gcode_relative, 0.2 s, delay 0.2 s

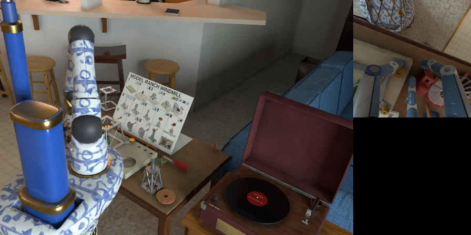R 299 259 56, -1 0 -100, 39 92 -1, 42, tips 0 -32 147, 25 14 146, -24 14 147. Base. Camera -779 -643 1009, 81 30 -51, 39 -92 8

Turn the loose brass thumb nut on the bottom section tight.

G91 G1 X4.3 Y-16.0 Z0.0 A0.0 B0.0 C0.0 S40.1
M100 (thumb) 0.0 -2.3 0.8
M100 (base) 0.1 0.3 0.0
